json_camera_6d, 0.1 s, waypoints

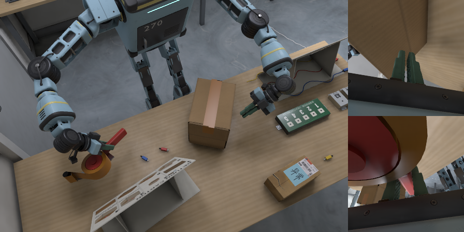R -277 127 1186, 56 17 81, -74 -35 58, 22. L 307 -9 1223, -72 56 41, 67 73 17, 6. Base. Camera 1958, -5 -52 -85
{"right": {"position": [-0.277, 0.127, 1.186], "rotation": [-0.388, 0.919, 0.068, -0.735, -0.354, 0.578], "gripper": 0.022}, "left": {"position": [0.307, -0.009, 1.223], "rotation": [0.205, -0.396, 0.895, 0.666, 0.726, 0.169], "gripper": 0.006}, "base": [0.000, 0.000, 0.000]}

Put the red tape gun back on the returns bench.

{"right": {"position": [-0.344, 0.133, 1.222], "rotation": [-0.567, 0.805, 0.176, -0.647, -0.567, 0.509], "gripper": 0.000}, "left": {"position": [0.308, -0.010, 1.224], "rotation": [0.205, -0.396, 0.895, 0.666, 0.726, 0.169], "gripper": 0.008}, "base": [0.000, 0.001, 0.000]}
